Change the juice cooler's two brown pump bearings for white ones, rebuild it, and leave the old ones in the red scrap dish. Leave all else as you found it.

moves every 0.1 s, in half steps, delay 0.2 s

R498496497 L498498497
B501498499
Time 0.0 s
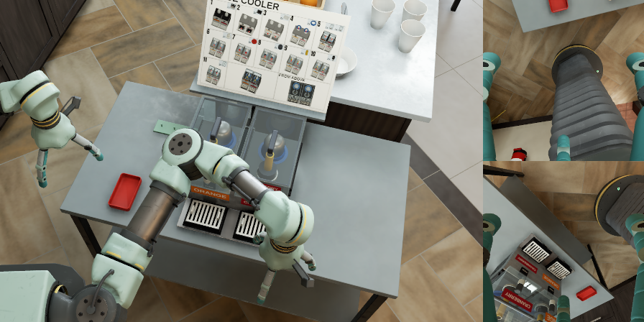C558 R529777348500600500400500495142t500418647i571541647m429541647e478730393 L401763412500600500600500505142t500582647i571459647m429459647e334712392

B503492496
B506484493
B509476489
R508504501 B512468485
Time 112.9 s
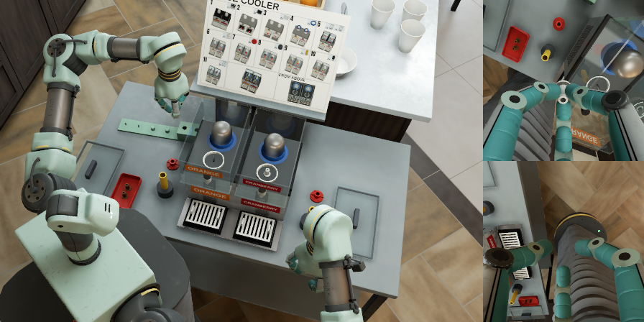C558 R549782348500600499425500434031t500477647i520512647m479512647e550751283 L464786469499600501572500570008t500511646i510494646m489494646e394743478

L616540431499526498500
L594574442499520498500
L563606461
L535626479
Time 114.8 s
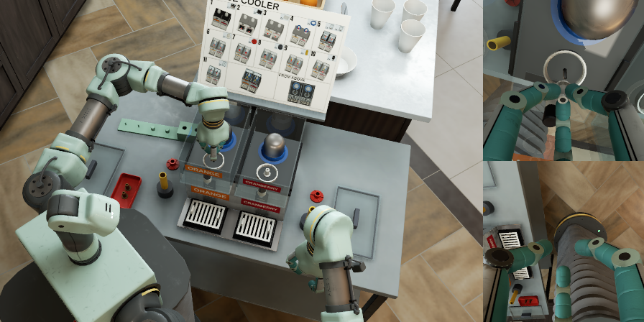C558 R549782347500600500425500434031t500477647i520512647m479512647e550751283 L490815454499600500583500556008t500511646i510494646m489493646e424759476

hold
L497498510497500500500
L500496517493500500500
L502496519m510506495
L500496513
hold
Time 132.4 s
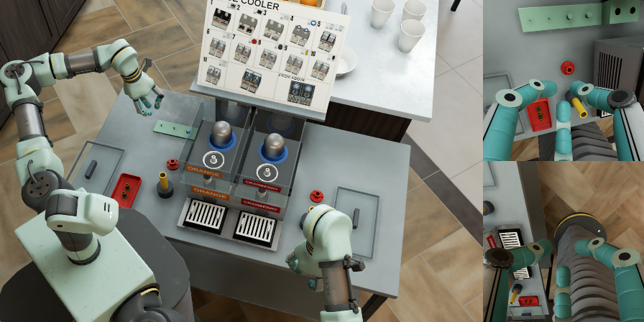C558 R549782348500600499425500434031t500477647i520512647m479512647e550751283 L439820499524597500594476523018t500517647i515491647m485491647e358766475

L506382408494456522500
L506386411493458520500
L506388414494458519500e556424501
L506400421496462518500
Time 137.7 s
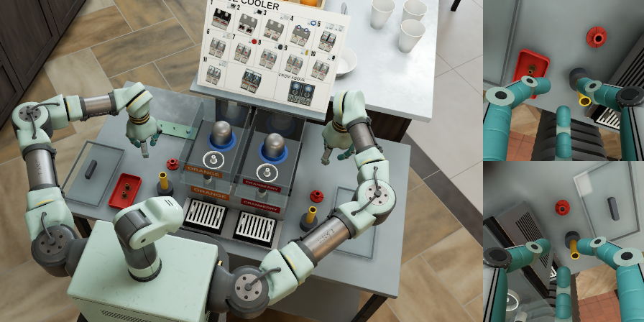C558 R580820454500600500539500408034t500475647i522513647m478513647e587765383 L437839473500600499580501560035t500525647i522487647m478487647e375769440

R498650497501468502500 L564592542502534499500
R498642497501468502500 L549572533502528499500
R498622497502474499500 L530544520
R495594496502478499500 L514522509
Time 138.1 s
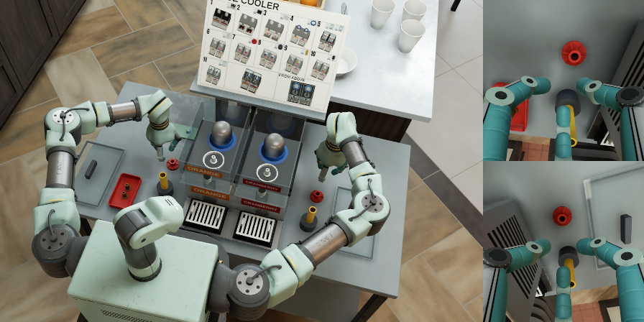C558 R580843454500600499554500416034t500475647i522513647m478513647e587778383 L449856481500600499591501542035t500525647i522487647m478487647e391779444

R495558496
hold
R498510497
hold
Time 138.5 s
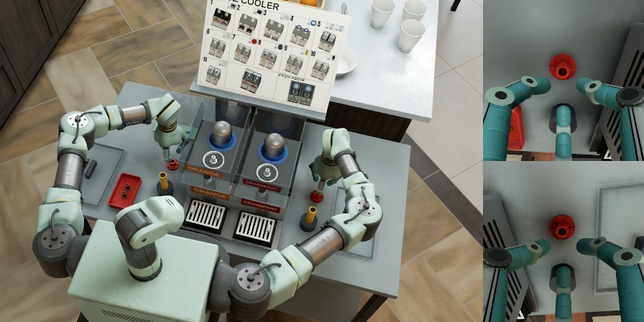C558 R580860454500600500564500423034t500475647i522513647m478513647e585787384 L453862484500600500594500535035t500525647i522487647m478487647e397783444

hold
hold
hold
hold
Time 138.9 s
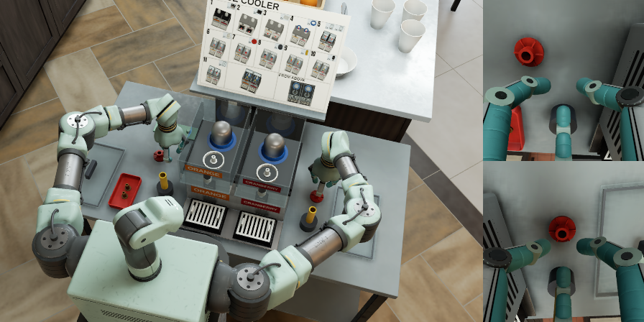C558 R580862453500600500565500424034t500475647i522513647m478513647e585788384 L453862484500600500594500535035t500525647i522487647m478487647e397783444

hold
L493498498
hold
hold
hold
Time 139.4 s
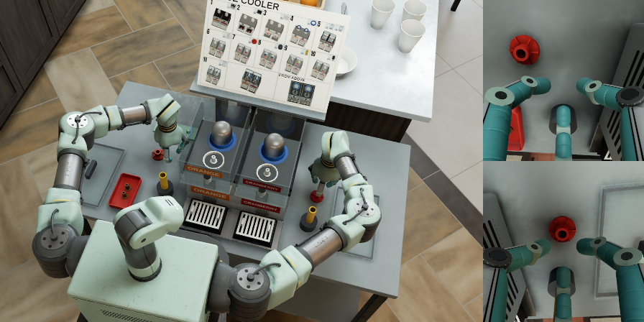C558 R580862454500600500565500424034t500475647i522513647m478513647e585788384 L453862484500600500594500535035t500525647i522487647m478487647e397783444

hold
R497518500 L483496508
R497540502 L467496522
R495560504 L444496539501500502500
R494566502 L431498551
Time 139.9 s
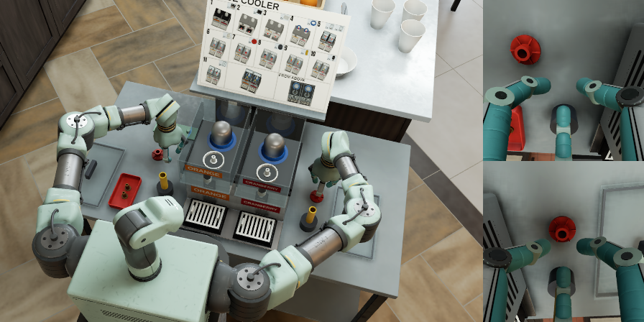C558 R580862454500600500565500424034t500475647i522513647m478513647e585788384 L453862484500600500594500535035t500525647i522487647m478487647e397783444

R496560501 L431498551
R496550498 L441498544
R498532497 L460496527
hold
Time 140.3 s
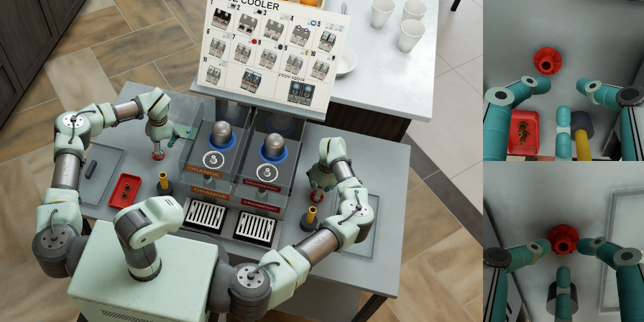C558 R580872454500600500565500424034t500475647i522513647m478513647e582793386 L444862491500600500594500535035t500525647i522487647m478487647e394783444

hold
hold
hold
L498520497
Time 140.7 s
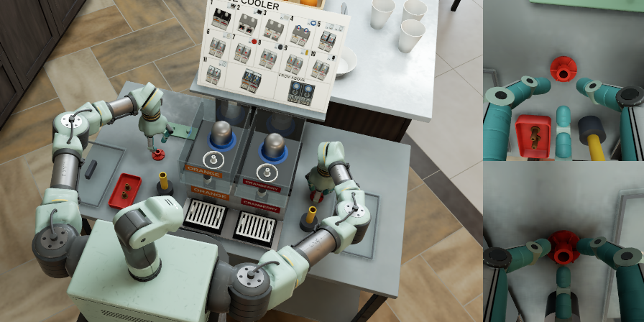C558 R580876454500600500565500424034t500475647i522513647m478513647e581796386 L439862495500600500594500535035t500525647i522487647m478487647e393783444

L498544497502500499500
L498566497
L498572497
L499564498
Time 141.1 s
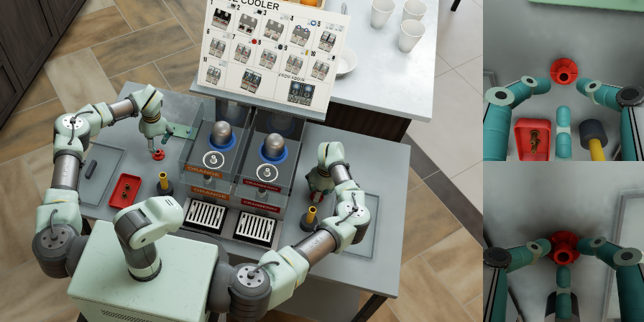C558 R580877454500600500565500424034t500475647i522513647m478513647e581796386 L439866495500600500594500535035t500525647i522487647m478487647e394784444

L499552498
L499534498
hold
hold
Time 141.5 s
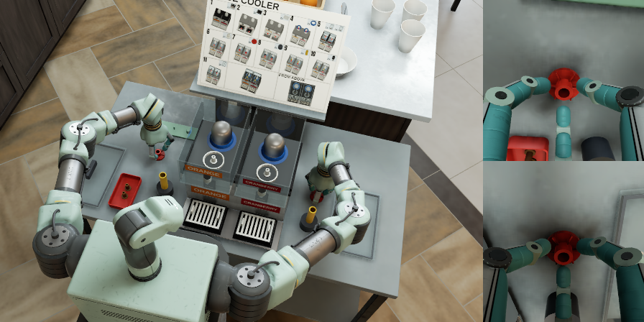C558 R580877454500600500565500424034t500475647i522513647m478513647e581796386 L439875495500600501594500535035t500525647i522487647m478487647e397791443

hold
hold
Rt500505500i496498500m504497500 Lt500496500i495503500m504503500
Rt500506500i495497500m505497500 Lt500495500m505503500
Rt500506500m505497500 Lt500495500i495503500m505503500
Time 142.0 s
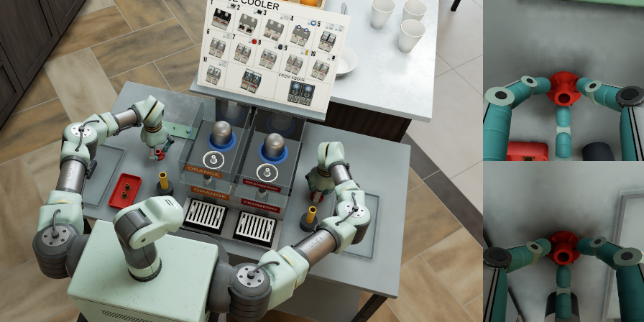C558 R580877454500600500565500424034t500475647i522513647m478513647e581796386 L439877495500600501594500535034t500525647i522487647m478487647e397793443

Rt500506500i495497500m506497500 Lt500495500i495503499m505503499
Rt500506500i495497500m505497500 Lt500495500i495503500m505503500
Rt500506500i495497500m506497500 Lt500495500i495503500m505503500
Rt500502499i498499499m503498499 Lt500499500i499501500m501500500
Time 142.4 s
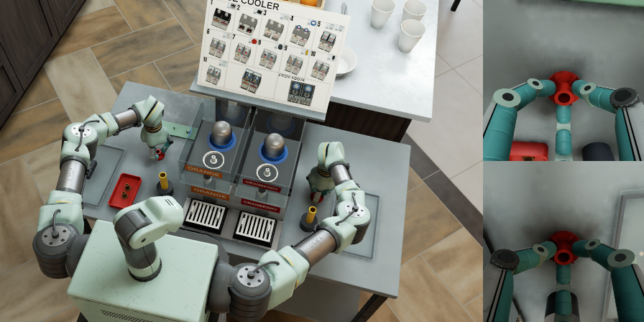C558 R580877454500600500565500424022t500482647i517510647m484509647e581796386 L439877495500600501594500535022t500519647i516490647m483490647e397793443

Rt500504497i494497496m507496496 Lt500496498i495503497m505503497
Rt500508495i490494494m511494493 Lt500493496i491505494m509505494
Ri489494495 Lt500492496i490506494m510506494
R498494497i490494495 L499494496
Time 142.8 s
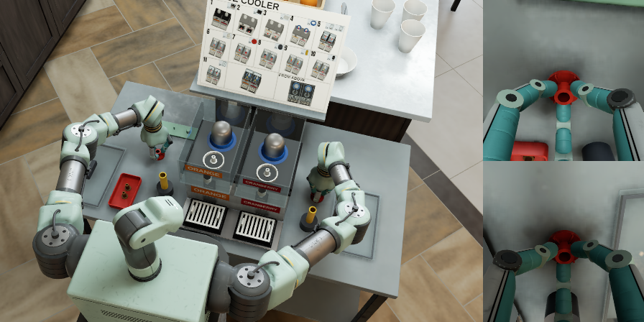C558 R580877454500600500565500424017t500484647i515509647m486508647e581796386 L439877495500600501594500535018t500517647i514492647m485492647e397792443

R498482497 L499484496
R498464497 L498466497
R498436497i489494495 L498440497
R499408496 L496416495
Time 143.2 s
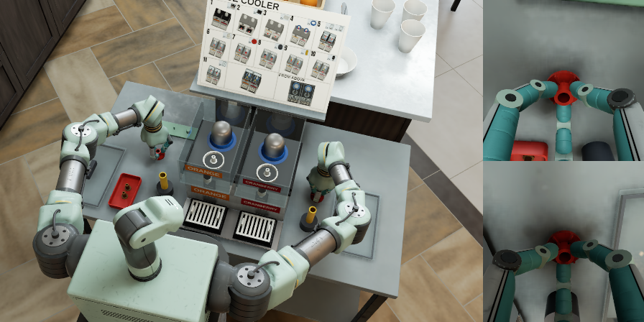C558 R580876454500600500565500424016t500485646i515508647m487508646e581796386 L439876495500600501594500535016t500517646i514492646m486492646e397792443

R502380493 L498388491
R502360489 L499370486
R505350484 L501358482
R506344481 L502354476
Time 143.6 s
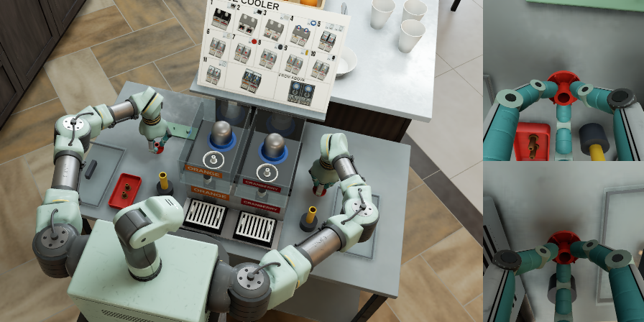C558 R580863454500600500565500424016t500485646i515508647m487508646e584789384 L439864495500600501594500535016t500517646i514492646m486492646e394785444

R509344478 L503352473
R511344477 L505352469
R509344476 L505352469
R509344476 L505352469
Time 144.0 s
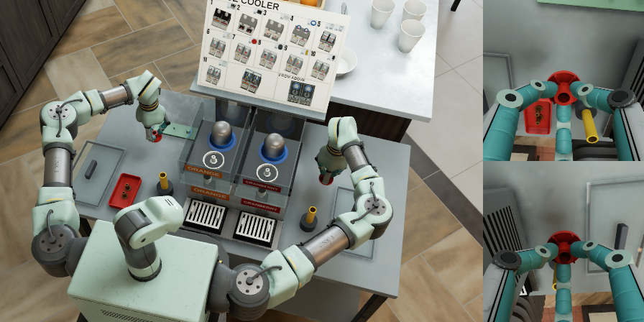C558 R581840452500600501565500424016t500485646i515508647m487508646e588777381 L440842492500600501594500535016t500517646i514492646m486492646e389772444

R508344477 L506352471499502498500
R505344476 L506352468
R492346476e489424498 L512354466
R473350477 L520356463
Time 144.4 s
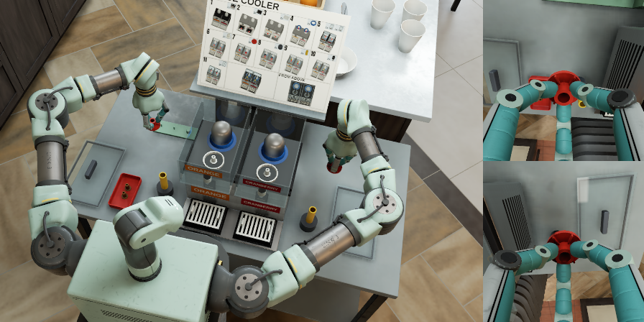C558 R583816448500600500565500424016t500485646i515508647m487508646e590764378 L441820488500600501594499535016t500517646i514492646m486492646e386758442

R442364479 L537364455498500501500
R414382482 L553376448
R385410486 L575394440
R366438490 L593416434
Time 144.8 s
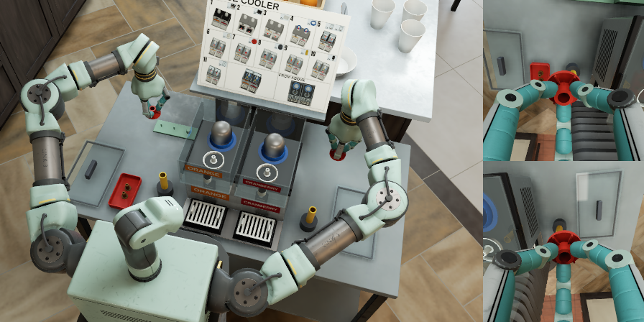C558 R579795445500600501565500424016t500485646i515508647m487508646e589752376 L445799482501600501594499534016t500517646i514492646m486492646e387745439

R354464494 L608442430
R346482497 L618462427
R346502497 L625480427
R350520499 L628492427e601504502
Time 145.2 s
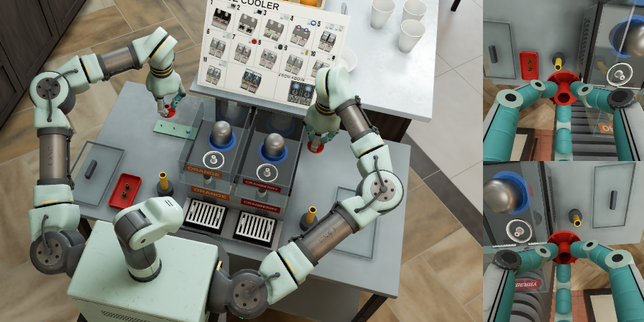C558 R560785444500600500565500424016t500485646i515508647m487508646e585745380 L459786472500600501594500534016t500517646i514492646m486492646e396735437

R372554498 L626508429499500498500
R399586498 L619528432m509504496
R436616498e491594539 L598562445
R466628498i489495494m509495496e504600522 L573592458
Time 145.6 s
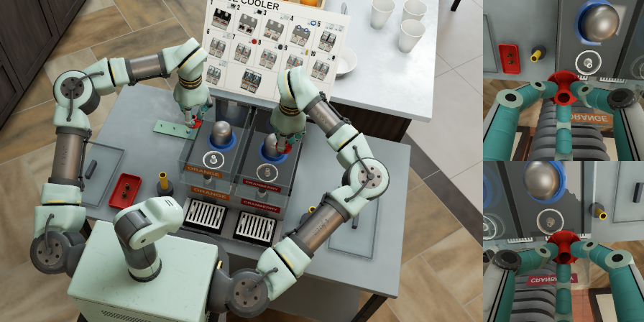C558 R538789445501600500565500424016t500485646i515508647m487508646e579747388 L478786462500600500594500534016t500517646i514492646m486492646e410734437

R483618498 L543618473
R493594498 L521626485
R495558496 L504612492t500495498i494504497m506503498
L498588494
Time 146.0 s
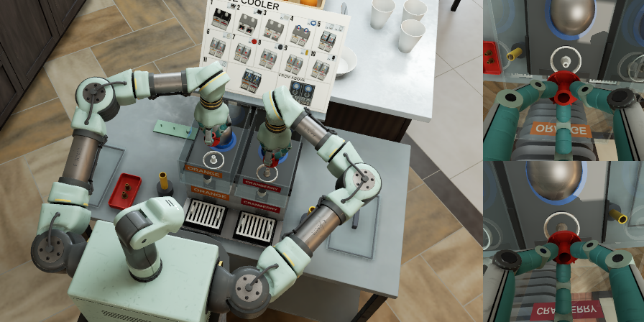C558 R532808445500600500565500424016t500485646i515509646m486508647e578760393 L490800456500600500594500534016t500517646i514492646m486492646e421742439

L496554495m506503497
R498500497 L498528497
hold
hold
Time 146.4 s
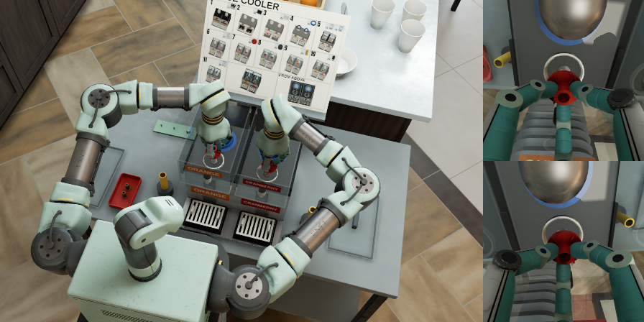C558 R532814445500600500565500424016t500485646i515509646m486508647e579765393 L490813455500600500594500534017t500517646i514492646m486492647e421751442

hold
hold
R492502499 L497502500
R489504498 L497506500
R490508497 L497510500
